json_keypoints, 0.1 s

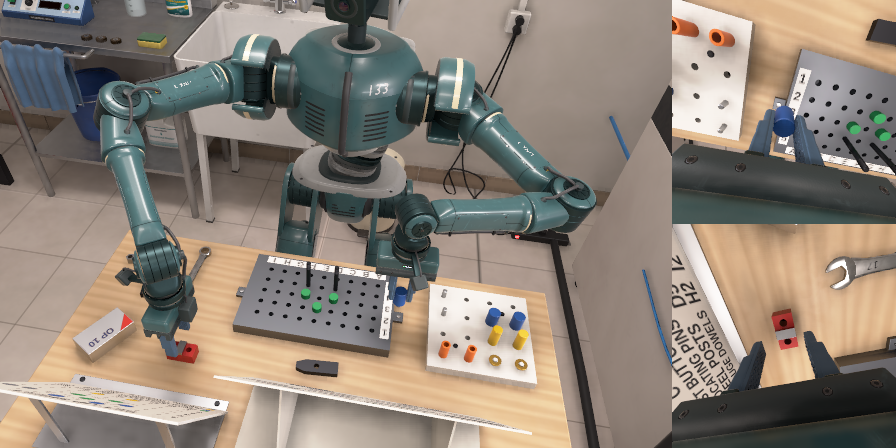R 552 -239 46, 0 0 -100, -100 0 0, 49. L 394 165 84, -1 1 -100, 2 -100 -1, 24. Base. Camera 1059 107 874, -72 -9 -68, -16 99 5
{"right": {"points": [551.4, -238.1, 165.6, 586.6, -238.6, 45.8, 517.2, -238.6, 45.5]}, "left": {"points": [394.6, 163.7, 204.2, 394.4, 142.6, 84.1, 393.4, 186.6, 84.4]}, "base": [0.0, 0.0, 0.000]}

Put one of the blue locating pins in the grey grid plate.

{"right": {"points": [551.3, -238.4, 165.4, 586.5, -238.7, 45.6, 517.0, -238.7, 45.3]}, "left": {"points": [405.8, 111.6, 204.2, 405.8, 102.1, 84.2, 405.4, 122.1, 84.3]}}
